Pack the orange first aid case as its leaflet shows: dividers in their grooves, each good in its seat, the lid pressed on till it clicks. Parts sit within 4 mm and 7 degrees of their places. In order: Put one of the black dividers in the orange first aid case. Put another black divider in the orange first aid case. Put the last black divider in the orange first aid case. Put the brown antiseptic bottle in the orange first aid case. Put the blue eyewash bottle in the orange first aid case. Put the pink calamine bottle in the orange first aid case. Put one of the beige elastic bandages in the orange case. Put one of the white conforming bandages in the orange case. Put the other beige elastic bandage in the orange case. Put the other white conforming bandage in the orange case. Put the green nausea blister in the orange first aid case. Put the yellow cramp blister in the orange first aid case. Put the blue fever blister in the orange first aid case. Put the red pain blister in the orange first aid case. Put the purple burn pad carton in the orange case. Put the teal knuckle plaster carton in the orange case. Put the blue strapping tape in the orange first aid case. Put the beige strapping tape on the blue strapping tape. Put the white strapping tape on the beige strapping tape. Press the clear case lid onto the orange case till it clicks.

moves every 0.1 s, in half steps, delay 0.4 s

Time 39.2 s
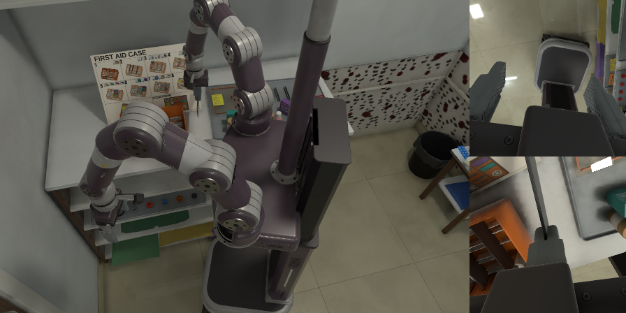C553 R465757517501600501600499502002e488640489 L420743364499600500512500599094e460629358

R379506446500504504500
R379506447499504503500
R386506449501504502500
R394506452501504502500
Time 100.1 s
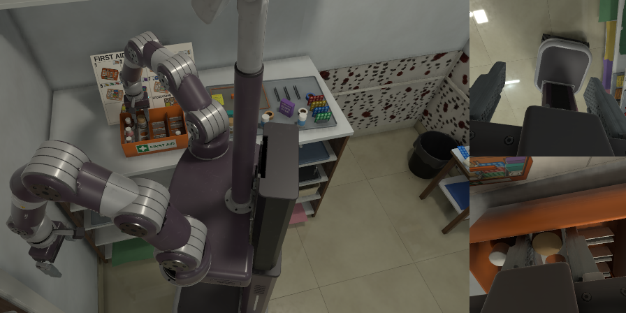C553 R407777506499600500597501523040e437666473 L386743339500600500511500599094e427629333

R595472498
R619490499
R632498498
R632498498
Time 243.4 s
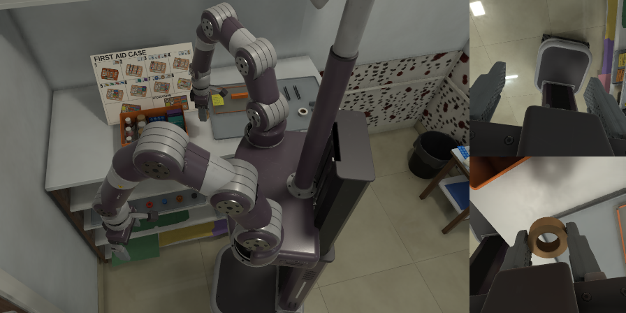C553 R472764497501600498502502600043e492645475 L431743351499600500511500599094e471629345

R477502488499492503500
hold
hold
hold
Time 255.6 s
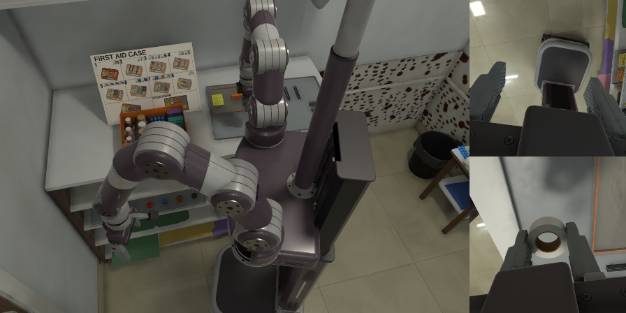C553 R517763512501600499478502597042e521642485 L431743351499600500511500599094e471629345

R379504456
R382506457
R384506458
R390504462497500503500
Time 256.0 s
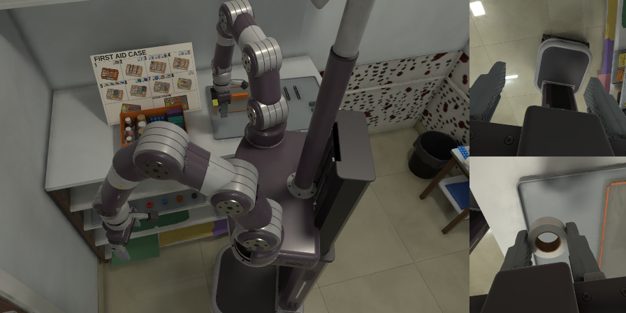C553 R491764503501600497478503597042e504643480 L431743351499600500511500599094e471629345

R400504465
R425502471
R453502481
R476500491
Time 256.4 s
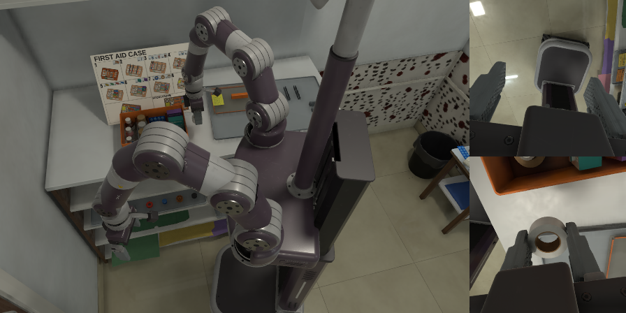C553 R466765494502600497478503597042e488647473 L431743351499600500511500599094e471629345

R492498497
hold
hold
R502508499500498500500
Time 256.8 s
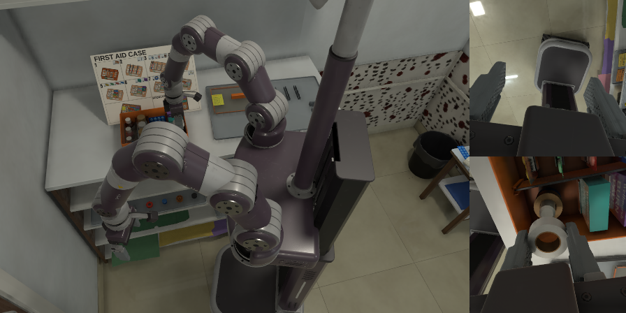C553 R449766488501600496478504597042e479651469 L431743351499600500511500599094e471629345

R504520498
R504528498
R502530499
R502524499
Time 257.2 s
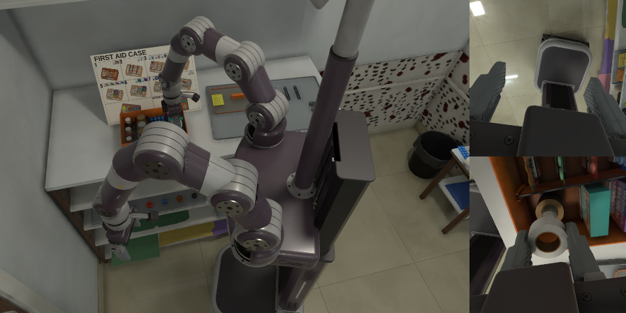C553 R448766488500600496478504597042e479651469 L431743351499600500511500599094e471629345

R501516497
R503508497
hold
hold
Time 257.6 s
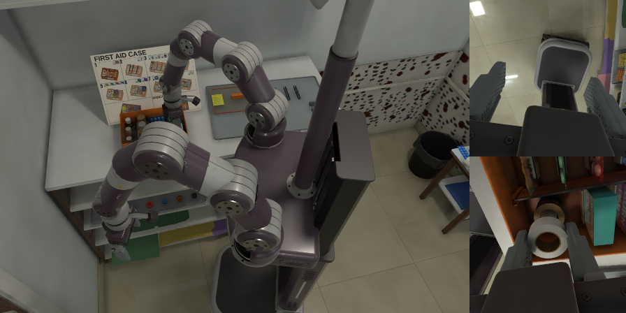C553 R448772488501600495477505597042e477656470 L431743351499600500511500599094e471629345

hold
R500498500
R500502500
R502508499
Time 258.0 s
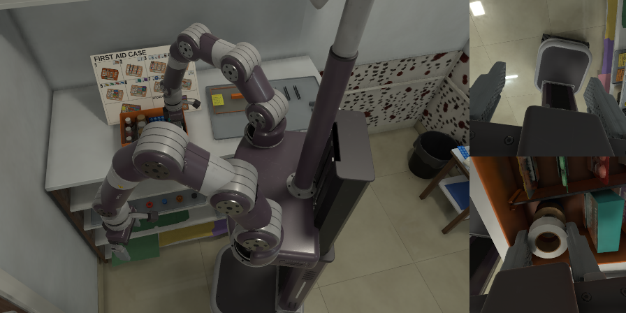C553 R448775488500600495477504597042e476657471 L431743351499600500511500599094e471629345

R502510499
R502510499
R503508497
R503508497
R502510499
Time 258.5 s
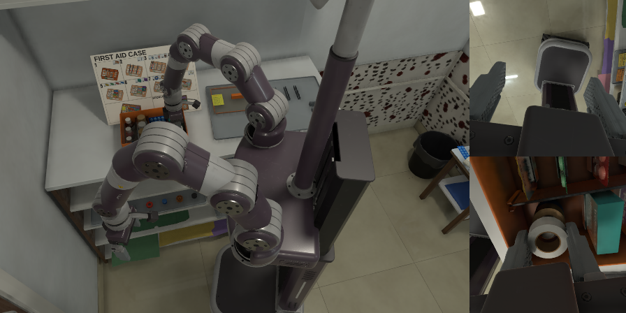C553 R448776488500600495477505597042e476658471 L431743351499600500511500599094e471629345

R502510499
R502510499
R502508499
R502508499
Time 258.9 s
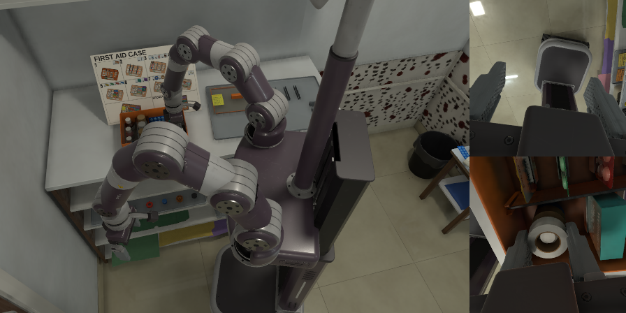C553 R448778488500600495477505597042e476660471 L431743351499600500511500599094e471629345

hold
hold
hold
hold
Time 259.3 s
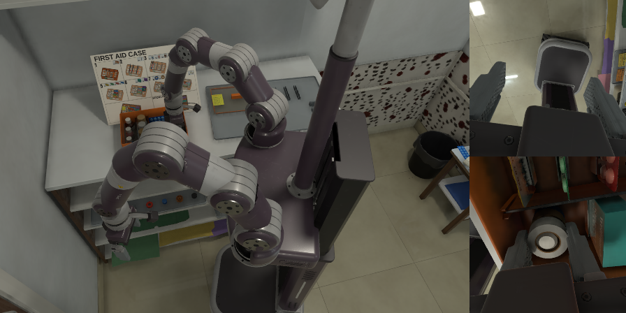C553 R448781488500600495477505597042e475662472 L431743351499600500511500599094e471629345

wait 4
R502498499498500501510
R502498499498500501504
hold
R501498497
hold
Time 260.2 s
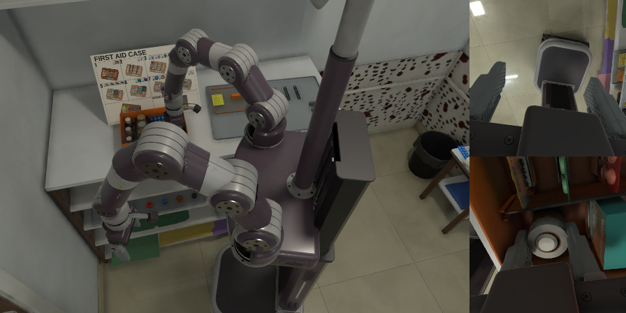C553 R448781488500600496477504597042e475663472 L431743351500600500511500599094e471629345

hold
hold
hold
R502478499
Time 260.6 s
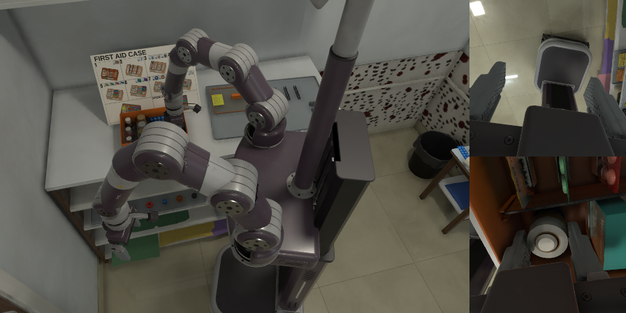C553 R448781488500600495477505597046e475663472 L431743351499600500511500599094e471629345

R502456499
R502438499
R505432502500500500504
R521436517500502500500
R542450536
R567472558502502499500
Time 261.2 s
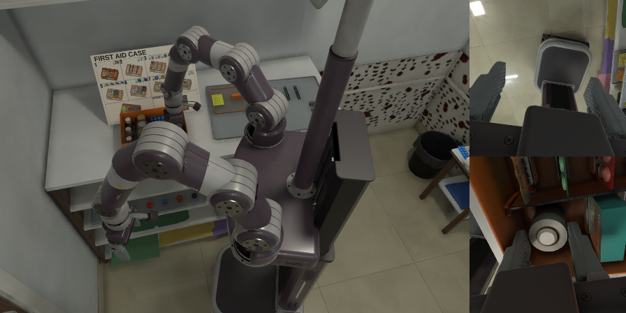C553 R448777488500600495477505597046e476659471 L431743351500600500511500599094e471629345

R584492573
R591500581502502499500
R590500579
R591500581502502499500
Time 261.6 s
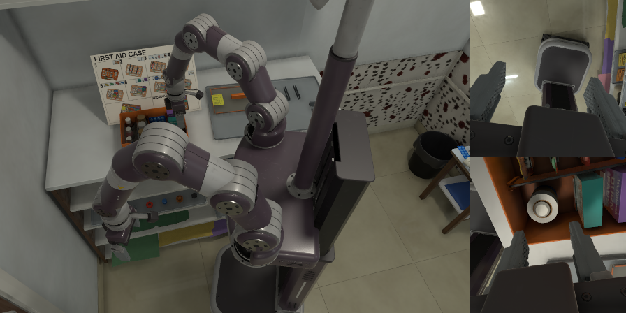C553 R452764492499600495478505597050e483649471 L431743351500600500511500599094e471629345

R591500581504502498500
R594502582504502498500
R593502580
R591504581504502498500
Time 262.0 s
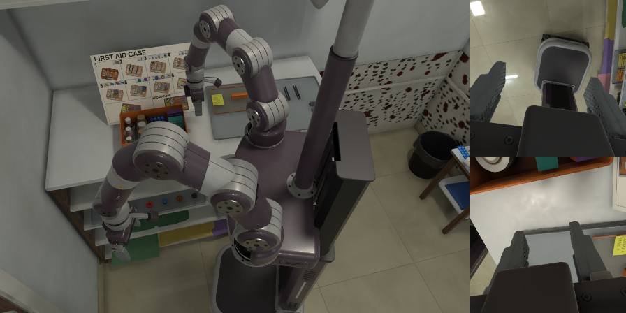C553 R470763509499600496479504598050e494648481 L431743351500600500511500599094e471629345

R591506581504504498500
R591506581
R591508581504502498500
R586510574504502500500
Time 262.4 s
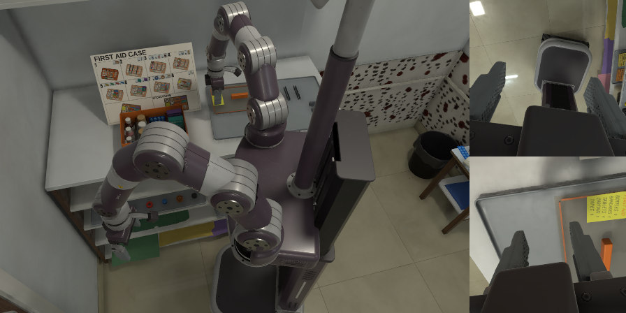C553 R487764524499600497480503598050e506651491 L431743351500600500511500599094e471629345

R576510565
R558506549504502498500
R537504530
R520500515
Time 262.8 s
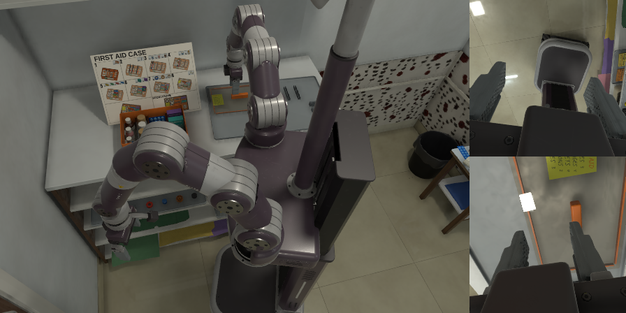C553 R509765544499600498482502598050e518657499 L431743351500600500511500599094e471629345

hold
R502498499
hold
R499500498
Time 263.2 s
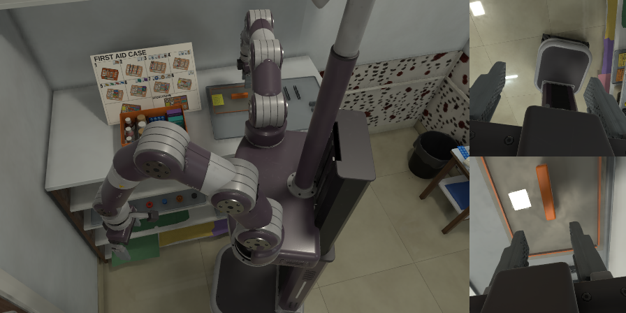C553 R521767555499600499483501599050e525664504 L431743351499600500511500599094e471629345

R492514497
R481530495
R470544491
R466552491
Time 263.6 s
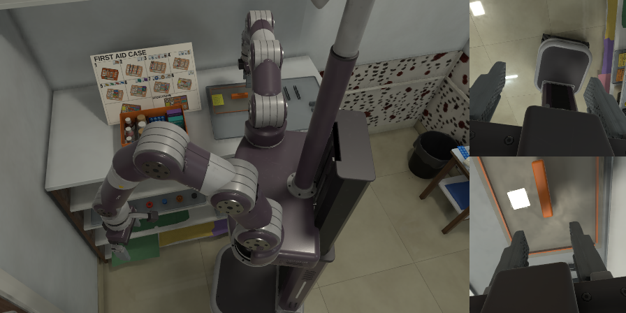C553 R522767556500600500483500599050e526664504 L431743351500600500511500599094e471629345

R473552492
R484546494
R494542496
R499538498
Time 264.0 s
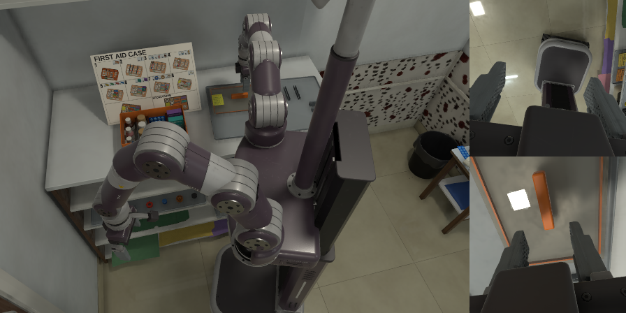C553 R518773555500600499483501599050e523668506 L431743351499600500511500599094e471629345

R501522497
hold
hold
R501498497502500499460
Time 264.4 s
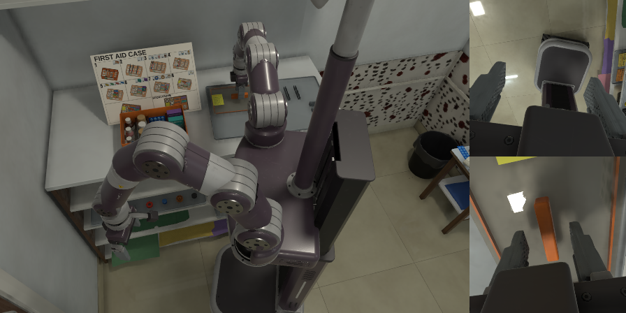C553 R514784555500600499483501599050e520677507 L431743351499600500511500599094e471629345

R502498499500500500460
R502498499500500500474
hold
hold
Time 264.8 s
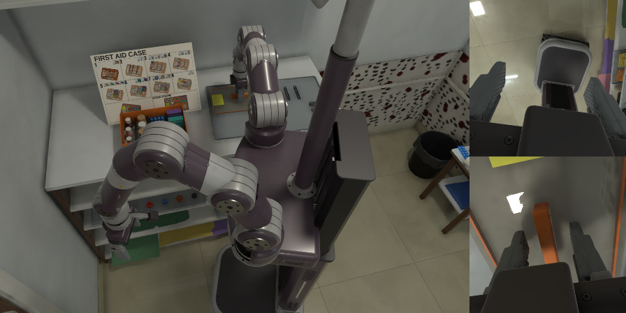C553 R513788555500600500483500599050e520680507 L431743351499600500511500599094e471629345

hold
R501472497
R501446497
R502424499
R501416497
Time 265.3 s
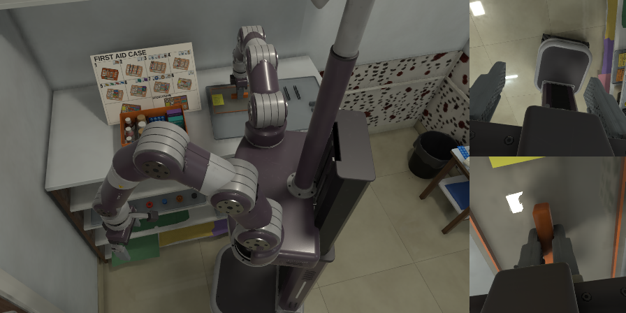C553 R514788555500600500483500599015e520680507 L431743351499600500511500599094e471629345

R501410497
R502412495
R499418472
R492428445
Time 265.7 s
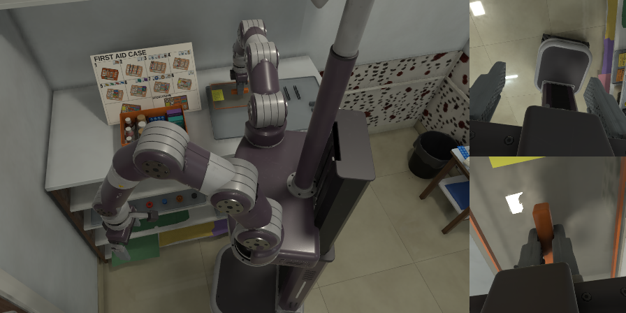C553 R514779555500600500483500599015e520672506 L431743351500600500511500599094e471629345

R477440416498498501500
R461454399
R432470407498498501500
R405482426496496502500
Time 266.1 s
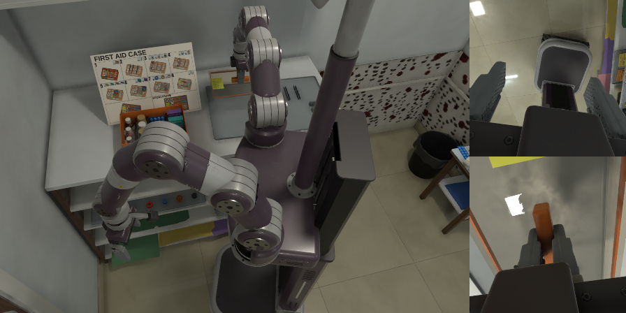C553 R513761552500600501483499599015e521657501 L431743351500600500511500599094e471629345

R390492436
R386498442498496501500
R387502444
R387506444
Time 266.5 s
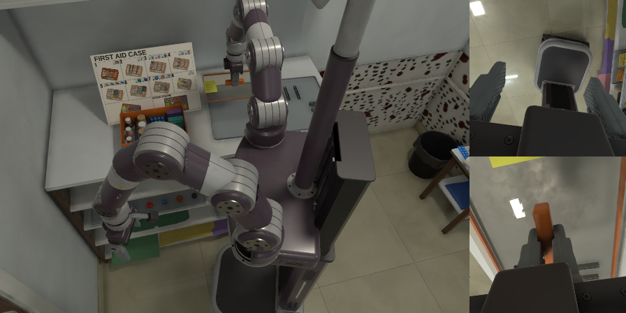C553 R504751534500600501482499598015e516642489 L431743351499600500511500599094e471629345

R388512446499498503500
R385516445
R388518446
R388518446
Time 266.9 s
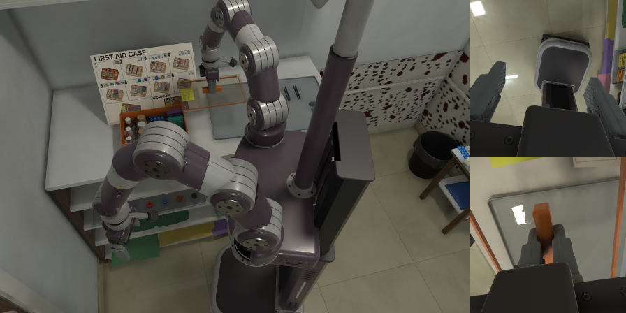C553 R480751521500600500480500598015e502641482 L431743351499600500511500599094e471629346

R388518446501498502500
R388518446
R393516448
R404514454499498503500
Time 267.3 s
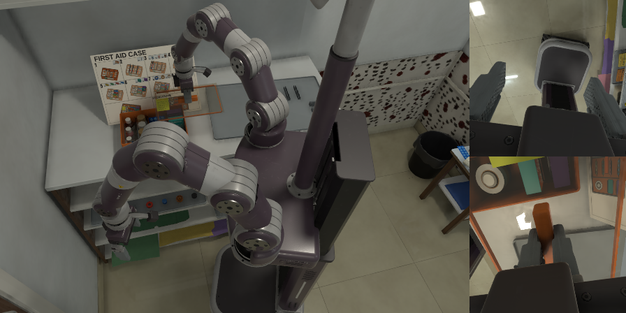C553 R458754511500600499479501598015e488646477 L431743351499600500511500599094e471629345

R429510465
R453506477
R477502488
hold
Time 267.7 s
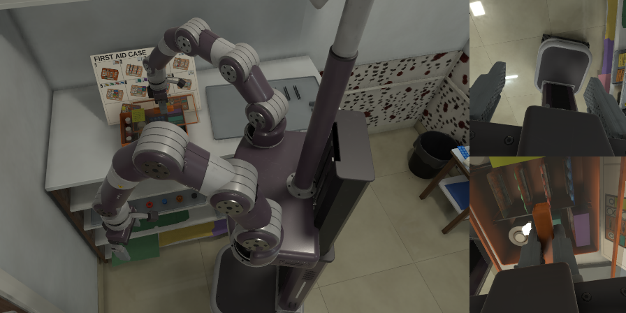C553 R431759499500600500478500598015e474655470 L431743351499600500511500599094e471629345

hold
hold
B501500500
B509503500
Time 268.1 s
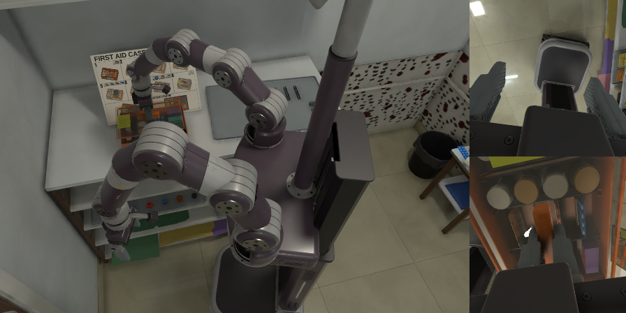C553 R420761494500600499478501597015e468661467 L431743351499600500511500599094e471629345

B522508500
B533512501
B538513501
B534511501
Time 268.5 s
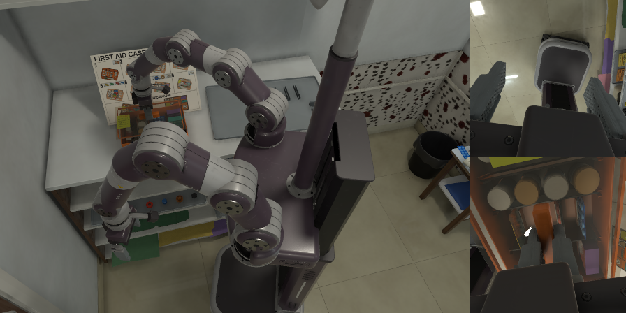C553 R420761494499600499477501597015e468661467 L431743351499600500511500599094e471629345

B521507501
hold
hold
hold
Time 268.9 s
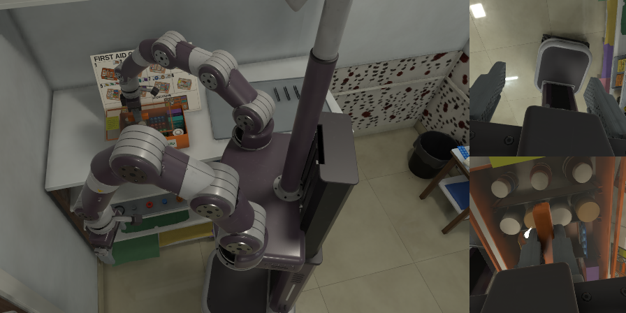C553 R407761490499600499477501597015e455661464 L418743348499600500511500599094e458629342

hold
R489504496
hold
hold
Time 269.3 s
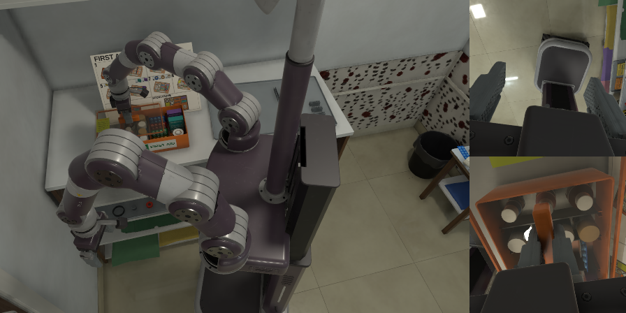C553 R401760489499600499477501597015e450660463 L413743346499600500511500599094e454629341

hold
hold
hold
R519500503
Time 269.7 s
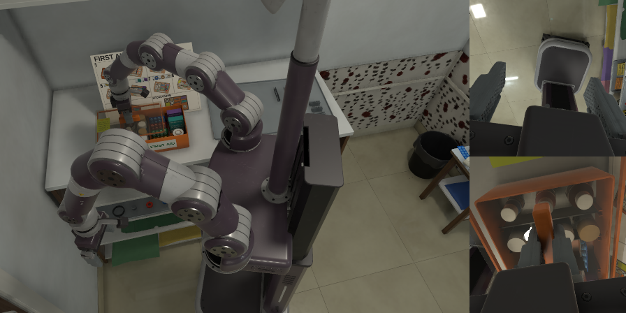C553 R400761489500600499477501597015e449661463 L412743346500600500511500599094e453629341

R537500506
R554498509
R561496511
R561498511
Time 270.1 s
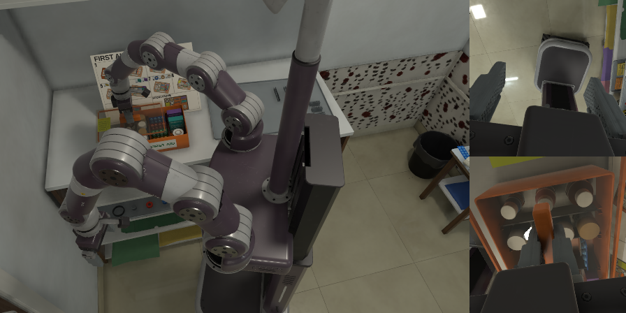C553 R402761489499600499477501597015e450661463 L413743346499600500511500599094e453629341

R559500510
R549500507
R535498507
R520498502
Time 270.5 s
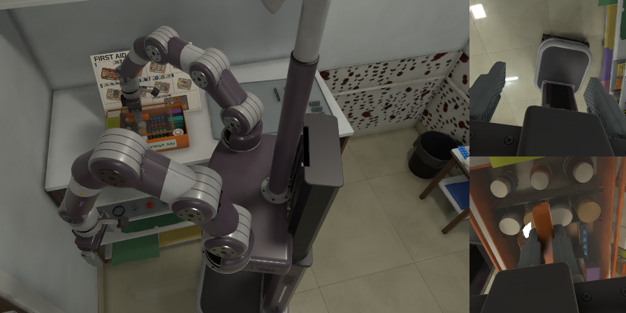C553 R411761491499600499477501597015e455656465 L413743346500600500511500599094e453629341

hold
hold
hold
R502500499
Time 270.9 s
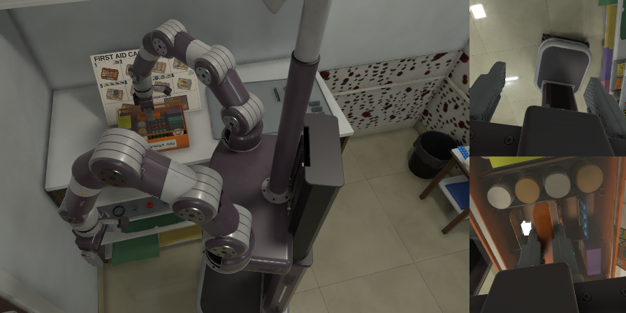C553 R422762494499600499477501597015e459653467 L413743346500600500511500599094e453629341

R502504499
R502506499
R501508497
R501508497
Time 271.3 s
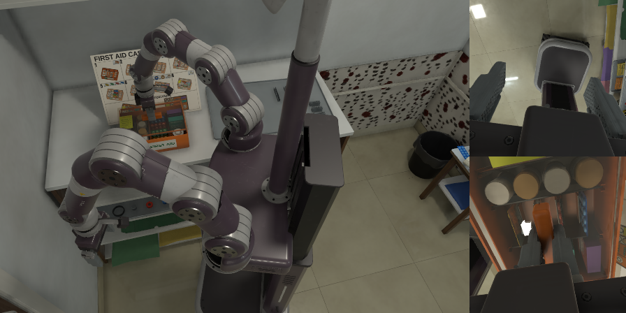C553 R422762494499600499477501597015e460652467 L413743346500600500511500599094e453629341

R499508498
R500508500
R502508499
R504508498
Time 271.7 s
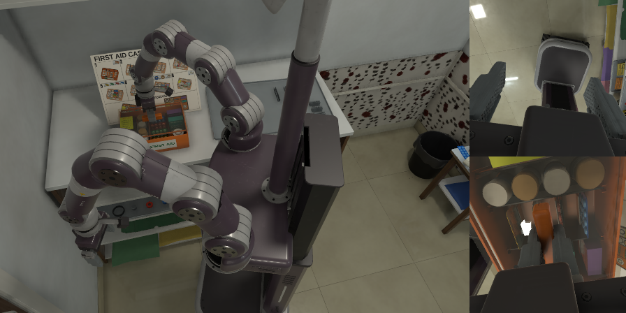C553 R422764494499600499477501597015e459654468 L413743346499600500511500599094e453629341

R504508498
R501508497
R501508497
R504510498
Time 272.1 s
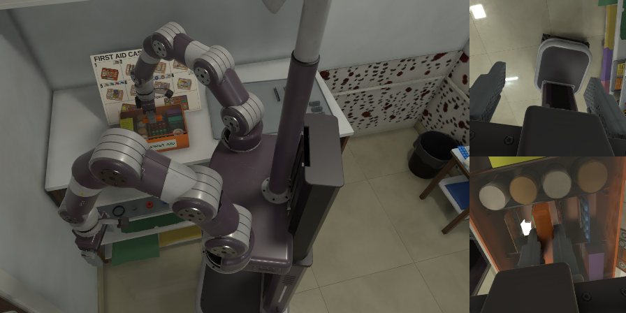C553 R422766494499600499477501597015e458656468 L413743346499600500511500599094e453629341

R504512498
hold
hold
R504508498
